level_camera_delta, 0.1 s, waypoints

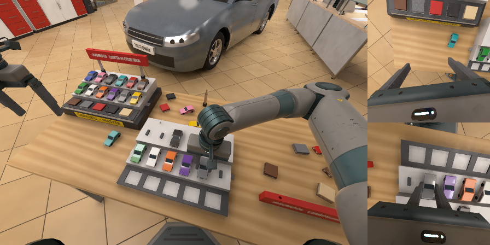R 78 526 241, 0 100 0, -97 0 26, 37. L -518 358 372, 0 100 0, 100 0 0, 128. Base. Head 0 48. Camera 596, 0 75 67, 100 0 0

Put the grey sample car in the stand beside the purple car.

R500507500500501500463 L500500500500500500500 B500500500 E499500
